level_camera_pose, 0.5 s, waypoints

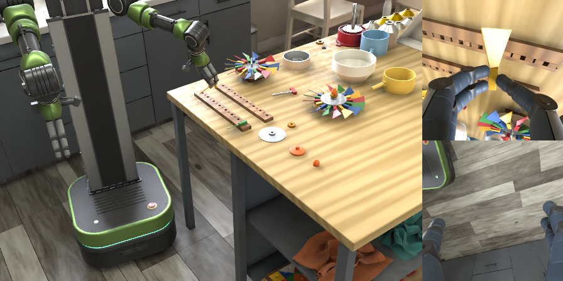R -481 764 1157, 0 100 0, 35 0 -94, 126, tips 0 -75 146, 12 74 147, -12 74 147. L -53 908 1740, 36 93 -3, -56 24 80, 7, tips 0 13 145, 12 -12 146, -12 -12 147. Base. Camera 1810, -3 56 82, 100 6 0
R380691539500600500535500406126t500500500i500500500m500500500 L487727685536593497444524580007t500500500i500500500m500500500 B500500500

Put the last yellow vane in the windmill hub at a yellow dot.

L499714700541591503410540514000t500492497i500506498m500507497
